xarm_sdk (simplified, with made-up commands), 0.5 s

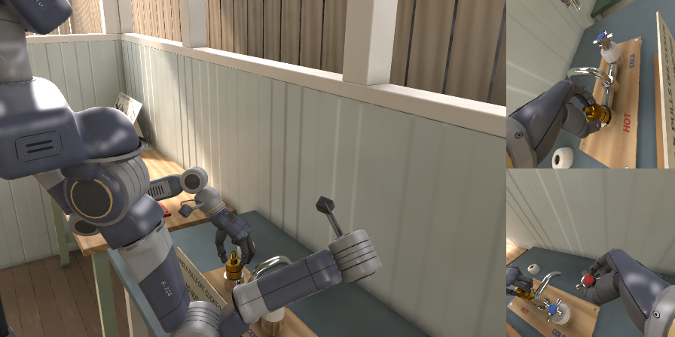R 481 -347 220, 8 71 -70, 99 -11 0, 12, tips 15 28 124, 16 64 125, 6 45 62, -10 43 55, -22 42 51. L 470 -49 95, 0 0 -100, -43 90 0, 33, tips 16 -22 124, 23 -70 125, 6 -70 124, -10 -41 57, -21 -41 52. Base. Camera -197 -841 740, 64 69 -35, 73 -68 0
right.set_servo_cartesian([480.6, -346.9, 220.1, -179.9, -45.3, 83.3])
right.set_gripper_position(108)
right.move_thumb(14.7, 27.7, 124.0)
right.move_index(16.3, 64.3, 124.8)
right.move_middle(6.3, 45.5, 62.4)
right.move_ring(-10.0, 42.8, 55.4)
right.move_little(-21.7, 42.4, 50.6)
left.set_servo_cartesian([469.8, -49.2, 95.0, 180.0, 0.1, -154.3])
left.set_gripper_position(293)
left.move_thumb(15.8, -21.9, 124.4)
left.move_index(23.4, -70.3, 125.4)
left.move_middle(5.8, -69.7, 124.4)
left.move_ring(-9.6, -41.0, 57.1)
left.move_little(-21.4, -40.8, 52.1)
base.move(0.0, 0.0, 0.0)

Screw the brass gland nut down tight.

right.set_servo_cartesian([480.8, -347.2, 220.2, -179.8, -45.3, 83.3])
right.set_gripper_position(2)
right.move_thumb(19.9, 65.5, 107.1)
right.move_index(22.2, 27.2, 104.6)
right.move_ring(-10.3, 42.3, 54.9)
right.move_little(-21.2, 42.4, 50.9)
left.set_servo_cartesian([469.3, -49.8, 94.2, 179.8, 0.2, -210.4])
left.set_gripper_position(159)
left.move_thumb(18.4, -50.5, 115.3)
left.move_index(21.9, -55.9, 122.1)
left.move_middle(5.8, -58.9, 120.6)
left.move_ring(-10.3, -42.5, 55.7)
left.move_little(-21.5, -41.6, 51.0)
